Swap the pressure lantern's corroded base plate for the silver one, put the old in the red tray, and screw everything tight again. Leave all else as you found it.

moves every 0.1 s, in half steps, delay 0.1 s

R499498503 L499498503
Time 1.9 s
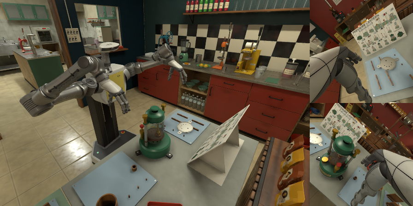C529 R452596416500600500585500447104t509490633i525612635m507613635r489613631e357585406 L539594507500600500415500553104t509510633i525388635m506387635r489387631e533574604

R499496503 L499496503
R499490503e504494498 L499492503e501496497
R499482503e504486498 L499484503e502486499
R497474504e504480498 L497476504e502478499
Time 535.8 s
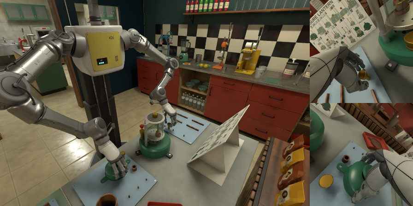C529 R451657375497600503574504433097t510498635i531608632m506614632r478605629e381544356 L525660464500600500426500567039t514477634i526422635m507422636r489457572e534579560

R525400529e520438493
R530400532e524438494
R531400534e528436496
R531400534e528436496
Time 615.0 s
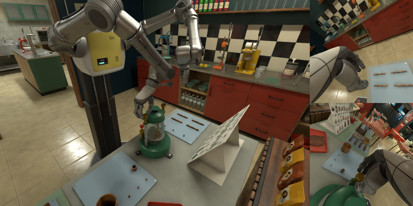C529 R488604407501600500427501432032t515527634i526574635m506574636r489544572e456490398 L549586475500600501470501404033t514474634i525425636m507425635r489456572e545483515

hold
Rt501504500i500496500m500499499
Rt501504500i500496500
Rt500500499i499500500m500498499
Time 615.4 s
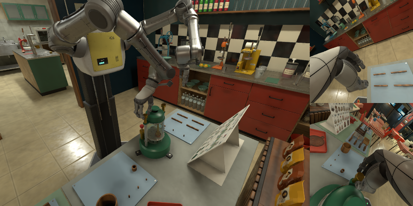C529 R487603407501600500427501432024t515531634i526571635m506571636r489544572e456490398 L549586475500600500470500404033t514474634i525425636m507425635r489456572e545483515

Rt500506498i499498499m500494498r500500498
Rt501511497i499495499m500492498r500500497
R497498500500506500500t501511498i499494499r500500497
R497498500500526500500t500510498r500500497
R497498500500552500500t500510498r500500497
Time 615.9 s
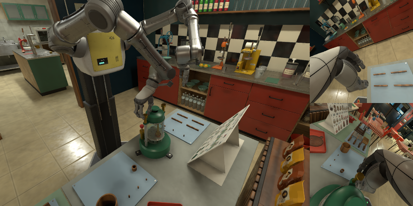C529 R488603407500600500424500435021t516533634i526570635m506570635r489544569e456491398 L549586475500600500470500404033t514474634i525425636m507425635r489456572e545483515

R497500500500578500500t500510497i499495498r500500497
R496500498502596499500t500512496i499494498m500492497r500500497e483538462
R496500498502604499500t500513496i499493498r500501497
R496498498502606499500t501515495i499493498m500492497r500501497
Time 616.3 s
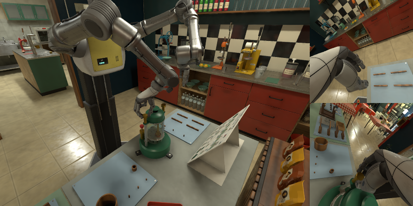C529 R488603407500600500400500492020t516533634i526570635m506569635r489544565e454497392 L549586475500600500470500404033t514474634i525425636m507425635r489456572e545483515

R496498498502606499500t501515495r500501497
R496498498502606499500t500515496r500501497
R496498498502606499500t500514496e438512442
R496498501503606498500t500514496r500501499
